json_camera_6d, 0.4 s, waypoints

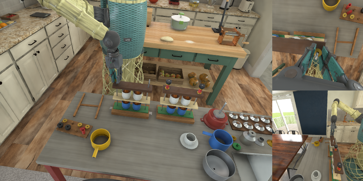R -114 -72 929, 3 77 63, -95 -18 26, 21. Camera 1674, 7 -75 -66
{"arm": {"position": [-0.114, -0.072, 0.929], "rotation": [-0.316, 0.609, -0.728, -0.948, -0.178, 0.263], "gripper": 0.021}}

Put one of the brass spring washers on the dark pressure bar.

{"arm": {"position": [-0.114, -0.057, 0.941], "rotation": [-0.316, 0.605, -0.731, -0.946, -0.254, 0.199], "gripper": 0.033}}
